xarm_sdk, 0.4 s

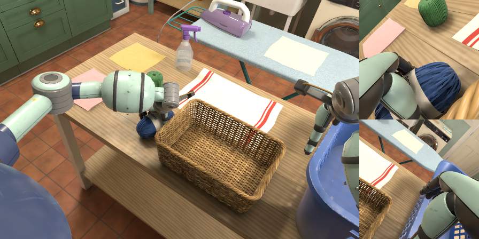R 602 -238 342, 0 0 -100, 100 0 0, 96, tips 15 -12 123, 21 106 124, 4 106 125, -13 107 122. L 624 220 35, -4 -11 -99, -26 -96 11, 96, tips 15 12 123, 21 -106 124, 4 -106 125, -13 -107 122. Camera 101 -187 772, 59 35 -73, 57 -82 7
right.set_servo_cartesian([602.1, -237.5, 342.1, -179.9, 0.2, 90.0])
right.set_gripper_position(850)
right.move_thumb(14.9, -12.0, 123.1)
right.move_index(21.1, 105.6, 124.2)
right.move_middle(3.9, 106.3, 125.3)
right.move_ring(-12.6, 106.7, 121.6)
left.set_servo_cartesian([624.3, 220.0, 34.8, 173.6, 0.4, -15.2])
left.set_gripper_position(850)
left.move_thumb(15.0, 12.0, 123.1)
left.move_index(21.1, -105.7, 124.2)
left.move_middle(4.0, -106.2, 125.3)
left.move_ring(-12.6, -106.9, 121.5)

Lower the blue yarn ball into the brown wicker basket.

right.set_servo_cartesian([601.8, -237.6, 342.1, -180.0, 0.1, 90.0])
left.set_servo_cartesian([623.7, 219.1, 31.4, 173.6, 0.2, -15.3])
